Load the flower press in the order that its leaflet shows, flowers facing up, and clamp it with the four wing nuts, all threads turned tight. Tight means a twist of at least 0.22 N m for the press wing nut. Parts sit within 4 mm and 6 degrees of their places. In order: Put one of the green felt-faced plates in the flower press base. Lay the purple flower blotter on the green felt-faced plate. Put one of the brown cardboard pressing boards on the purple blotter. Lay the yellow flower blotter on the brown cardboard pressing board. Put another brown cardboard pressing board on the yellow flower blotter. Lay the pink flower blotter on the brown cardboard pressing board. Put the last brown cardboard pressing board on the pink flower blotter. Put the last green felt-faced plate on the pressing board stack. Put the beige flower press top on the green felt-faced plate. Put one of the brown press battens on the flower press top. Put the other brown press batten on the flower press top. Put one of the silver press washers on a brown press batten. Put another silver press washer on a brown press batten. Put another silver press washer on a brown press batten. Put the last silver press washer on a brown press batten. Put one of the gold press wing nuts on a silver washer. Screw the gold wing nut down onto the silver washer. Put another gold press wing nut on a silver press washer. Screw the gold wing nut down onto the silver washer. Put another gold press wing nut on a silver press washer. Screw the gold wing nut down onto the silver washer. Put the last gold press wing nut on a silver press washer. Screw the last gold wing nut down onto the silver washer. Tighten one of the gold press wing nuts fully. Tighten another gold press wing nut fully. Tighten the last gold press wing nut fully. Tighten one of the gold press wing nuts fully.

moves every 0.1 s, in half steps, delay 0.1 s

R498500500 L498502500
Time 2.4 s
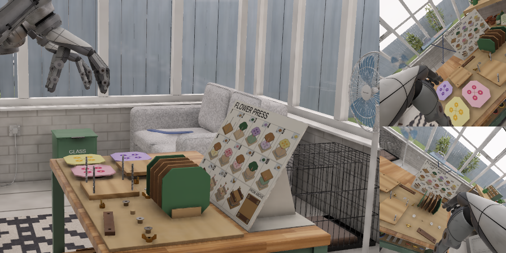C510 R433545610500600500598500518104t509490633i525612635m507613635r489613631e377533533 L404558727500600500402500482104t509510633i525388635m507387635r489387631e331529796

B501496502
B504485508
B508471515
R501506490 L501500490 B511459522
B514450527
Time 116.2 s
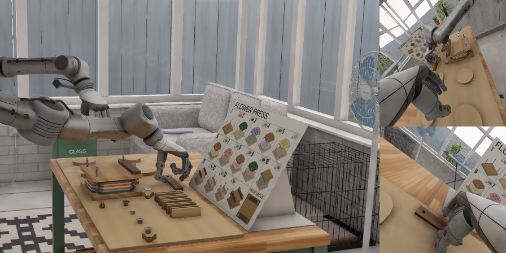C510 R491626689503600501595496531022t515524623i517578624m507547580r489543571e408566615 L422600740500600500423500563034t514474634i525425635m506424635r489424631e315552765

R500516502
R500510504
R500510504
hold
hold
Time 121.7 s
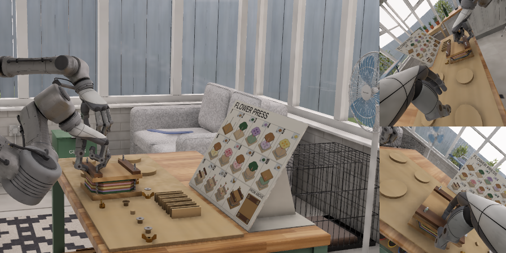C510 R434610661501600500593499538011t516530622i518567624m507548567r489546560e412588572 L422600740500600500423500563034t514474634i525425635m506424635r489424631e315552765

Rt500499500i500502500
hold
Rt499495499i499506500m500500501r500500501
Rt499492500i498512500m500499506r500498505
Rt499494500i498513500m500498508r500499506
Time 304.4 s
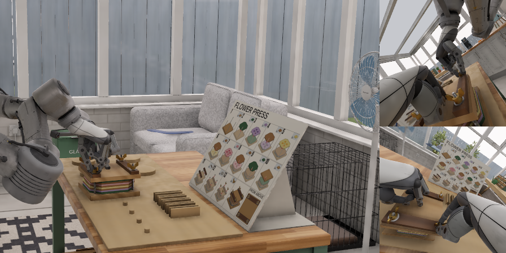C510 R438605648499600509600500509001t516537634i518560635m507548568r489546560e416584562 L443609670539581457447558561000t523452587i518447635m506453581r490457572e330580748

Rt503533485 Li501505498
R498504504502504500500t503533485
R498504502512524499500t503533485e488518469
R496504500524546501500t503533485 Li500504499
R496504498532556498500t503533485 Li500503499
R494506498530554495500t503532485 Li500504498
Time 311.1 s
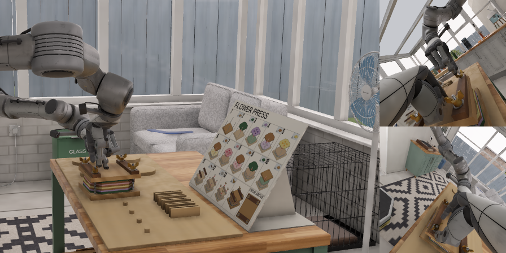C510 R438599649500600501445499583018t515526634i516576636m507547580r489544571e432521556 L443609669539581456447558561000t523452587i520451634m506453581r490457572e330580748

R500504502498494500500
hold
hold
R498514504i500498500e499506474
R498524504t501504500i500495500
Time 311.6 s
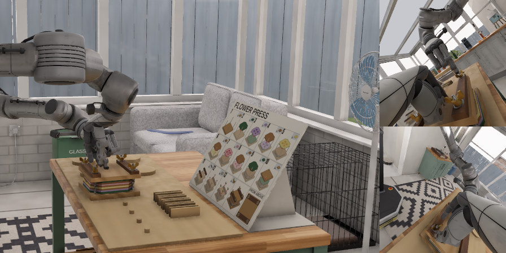C510 R438600649500600500440500580018t515526634i516576636m507547580r489544571e432522557 L443609669539581456447559561000t523452587i520451634m506453581r490457572e330580748

R500526504t501505500i500494500
R500524502i500494500
R500518502t501504500i501494500
R500510504t501504500i501494500
Ri501493500
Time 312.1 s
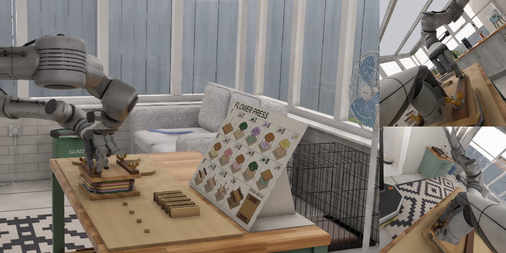C510 R438605649500600500440500580008t516532634i517567636m507547580r489544571e432524558 L443609669539581456447558561000t523452587i520451634m506453581r490457572e330580748

Rt500504500i500493499
Rt501504500i501493499
R500504502500504500500t500501500i500497499
R500504502500524500500t501512496i503485495m500500499r500500499
R500506502498548500500t503525490i505473488m500500496r500500497e494464450
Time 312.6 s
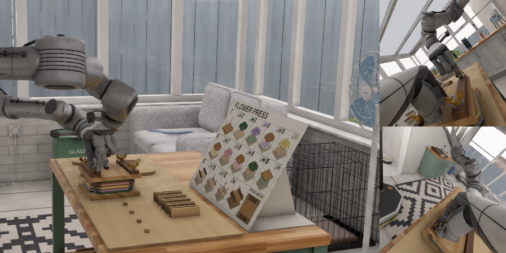C510 R438605649500600500442500582003t516535635i517563636m507547580r489544571e432523557 L443609670539581456447559561000t523452587i520451634m506453581r490457572e330580748

R500506502498558498500t504533484i507465481
R498504502500556498500t504533485m500500496r500500497
R496504500502534500500t503532485m500500497r500500497
Rt504532485i507467482m500500497r500500497
R494504500500502500500t504532485m500500497r500500497
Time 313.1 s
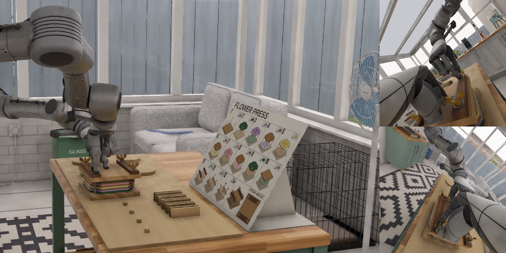C510 R438605649500600500479500598000t516538634i517561635m507547575r489544566e431511556 L443609670539581456447559561000t523452587i520451634m506453581r490457572e330580748

R494504502t503531485m500500497r500501497
Rt503531485m500500497r500501497
R494504502498504500500t503531485m500500497r500501497
R496504500498522500500t503531486m500500497r500501498e494490464
R496504500498538500500t503531486m500501498e497518444
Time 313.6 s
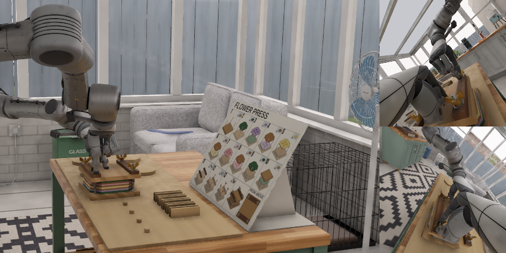C510 R438605649500600500483500599000t516537633i517561635m507547570r489545562e430509556 L443609669539581456447559561000t523452587i520451634m506453581r490457572e330580748

R494504500500548500500t503531486m500501498r500502499
R494504500500556500500t503531486m500501499
R496504500502544500500t503531486
R496504502502520500500t503531486
Rt503531486
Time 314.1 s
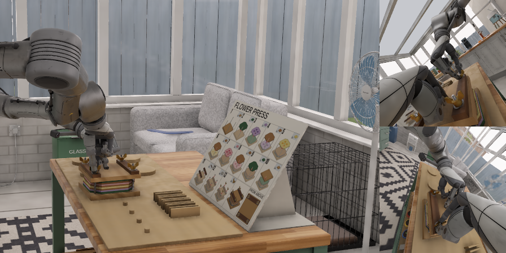C510 R438605649500600500523500597001t516538633i517561635m507548568r489547560e431523547 L443609669539581456447558561000t523452587i520451633m506453581r490457572e330580748

Rt503531486
Rt503531486
R494504502498516500500t503531486
R494504502498538500500t503531486
R496504502500554500500t503531486
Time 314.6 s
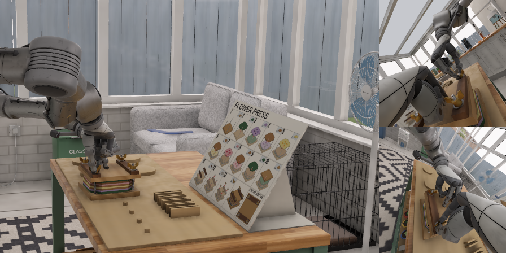C510 R438605649500600500536500593001t516537633i517561635m507548568r489547560e431527546 L443609669539581456447559561000t523452587i520451633m506453581r490457572e330580748

R496504502500558500500t503531486
R496502504500544500500t503531486
Rt503531486
Rt503531486
Rt503532486
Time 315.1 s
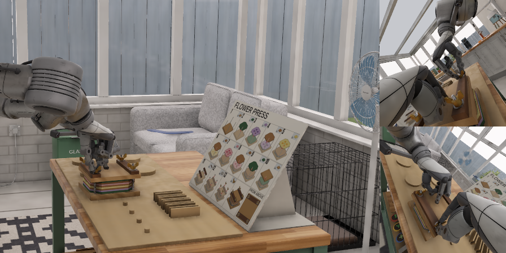C510 R438605649500600500562500578001t516537633i517561635m507548568r489547560e431534547 L443609669539581456447558561000t523452587i520451633m506453581r490457572e330580748

Rt503531486
R496504504500516500500t503531486e495502470
R494504504500540500500t503531486
R496504504498554500500t503532486
R496504504498556502500t503531486e500514502
R496502506500542500500t503531486
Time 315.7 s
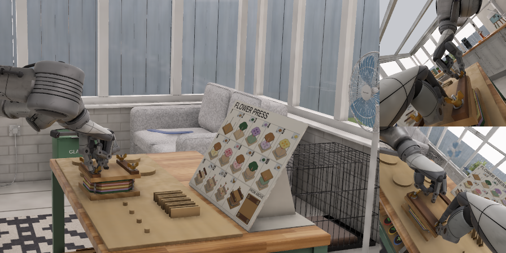C510 R438605648500600500582500557001t516537633i517561635m507548568r489547560e432538554 L443609669539581456447558561000t523452587i520451633m506453581r490457572e330580748

R496502506500520500500t503531486
R496502506498506500500t503532486
Rt503532486
Rt503531486
R496502506500514500500t503531486
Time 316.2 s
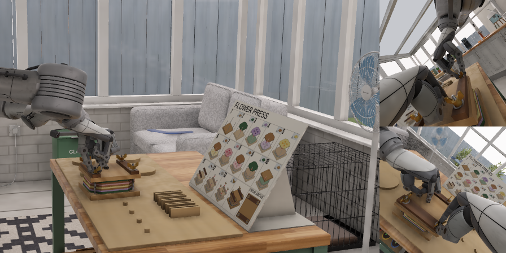C510 R438605648500600500590500545001t516537633i517561635m507548568r489547560e432538556 L443609669539581456447558561000t523452587i520451633m506453581r490457572e330580749

R496504504502538502500t503532486
R496504504510554503500t503532486
R496504502520558505500t503531486
R498504502520544503500t503531485e494526460
R498504504510520501500t503532485
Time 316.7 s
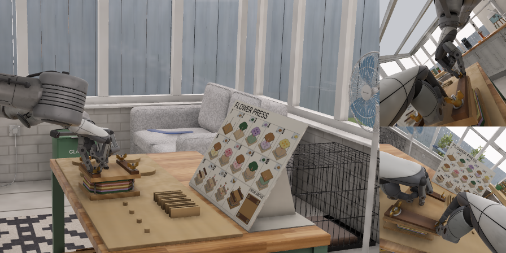C510 R438605648499599510600500507001t516537633i517561635m507548568r489547560e431545560 L443609670539581456447558561000t523452587i520451633m506453581r490457572e330580749

Rt503532486
Rt502532486
Rt502532486
R496502504508516500500t502532486
R496504502522540499500t502532485
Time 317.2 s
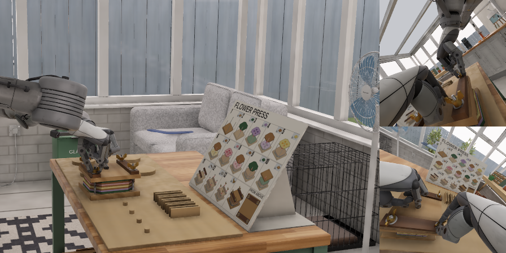C510 R438605648501599515600500498001t516537633i517561635m507548568r489547560e431547560 L443609670539581456447558561000t523452587i520451633m506453581r490457572e330580748

R494504500530554497500t502532485
R494504500532558492500t502532485e487550473
R494506504524544493500t502532485
Rt502532485
Rt502532485
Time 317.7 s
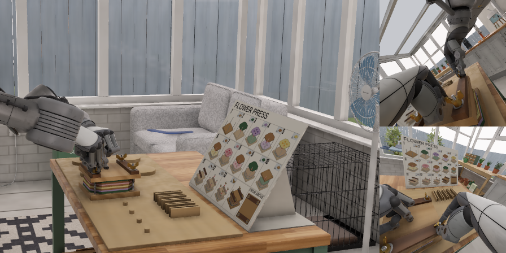C510 R437605648514593533592500461001t516537633i517561635m507548568r489547560e428557562 L443609670539581456447558561000t523452587i520451633m506453581r490457572e330580748

Rt502531486
R500504506500502500500t502531486
R498504506502512500500t502532485
R498504508502528500500t502532485
R496504508502538500500t502532485
R496504508500540500500t502532485e500500508
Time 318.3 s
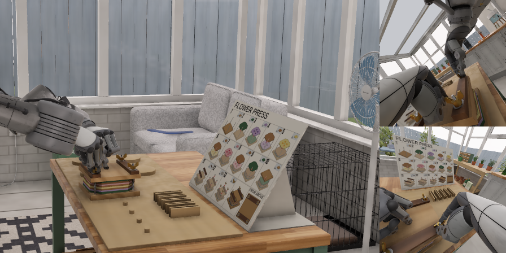C510 R437605648519593532586500449001t516537633i517561635m507548568r489547560e427561568 L443609670539581456447558561000t523452587i520451633m506453581r490457572e330580748

R498504508500530500500t502532486e508474502
R500504506500516500500t502532486e509476480
Rt502532486
Rt502532485
Rt502531487i506468484
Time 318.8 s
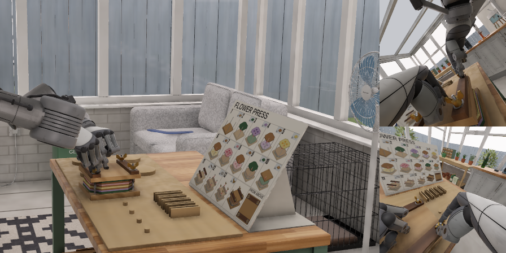C510 R437605648524593528576500435002t516537634i518561635m507548568r489547560e428558573 L443609670539581456447558561000t523452587i520451633m506453581r490457572e330580748

Rt501515495i503484494
Rt500499500i499500500
Ri499500500
Ri499500500
Rt500500499i500500499
Rt500499499i500501499
Rt499495500i499506499m500500501r500499501
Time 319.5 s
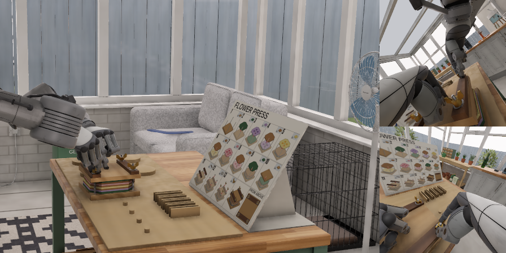C510 R437605648525593528576500435005t516534633i518563636m507548568r489547560e428558573 L443609670539581456447559561000t523452587i520451633m506453581r490457572e330580748

Rt499491501i499511500m500498504r500498505
Rt498488501i498515500m500499508r500497507
Rt498489501i499509500m500499505r500497507
Rt500496500i500502500r500499506
Rt500503500i500498500m499500505
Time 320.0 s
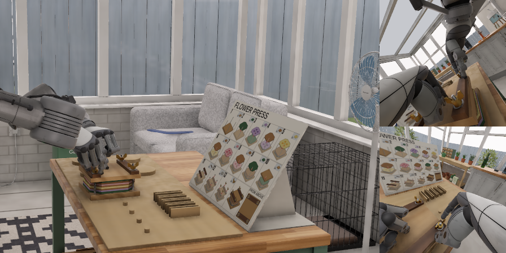C510 R437605648525593528576500434024t514522634i516577635m507547575r489543568e428558573 L443609670539581456447559561000t523452587i520451633m506453581r490457572e330580748

hold
Rm500500502r500500501
Rt500502500m500500502
Rt500502500
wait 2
R500492504498496500500
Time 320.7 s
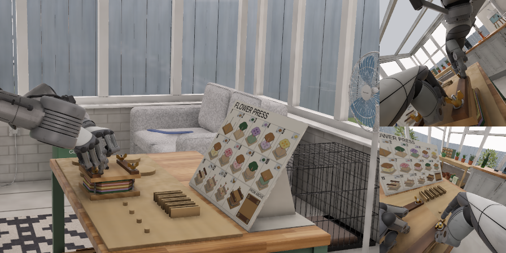C510 R437605648525593528576500435019t515526634i516576635m507546580r489544571e428558573 L443609670539581456447558561000t523452587i520451633m506453581r490457572e330580748

R500474504498488500500t500501500
R502472504494466500500
R504484502488438503500
R504494502484420503500e514436389
R504498504482412503500t500499500
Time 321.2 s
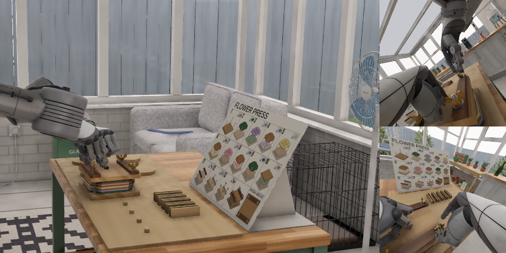C510 R437600648514595528593497463018t515527634i516576635m507546580r489544571e431547563 L443609670539581456447559561000t523452587i520451633m506453581r490457572e330580748

R504500506482408501500e502438382
R504500506484408501500
R502500506486408499500e491446396
R500500506488410495500
R500500506490410493500
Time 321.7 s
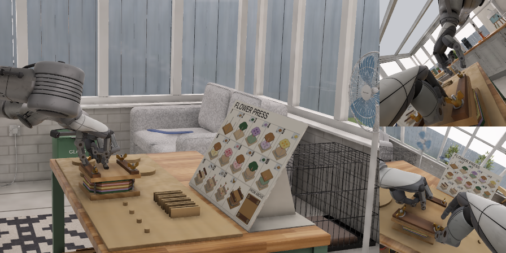C510 R437600649496599515589497546019t515526634i516576635m507546580r489544571e431533548 L443609670539581456447558561000t523452587i520451633m506453581r490457572e330580749

R500500506490410491500e487440437
R500502506491408488500
R498502506493408486500
R498502504497414486500
R498502504501422488500e483386519
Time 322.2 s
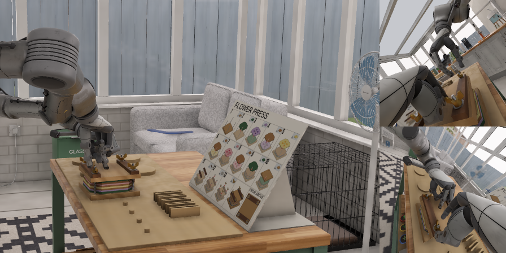C510 R437600649501600503524497597019t515526634i516576635m507546580r489544571e430514547 L443609670539581456447558561000t523452587i520451633m506453581r490457572e330580748

R492506506502428492500
R498502506502442492500
R510494503503458490500
R508496500503462490500e465432570
R500502498502460492500e491484520
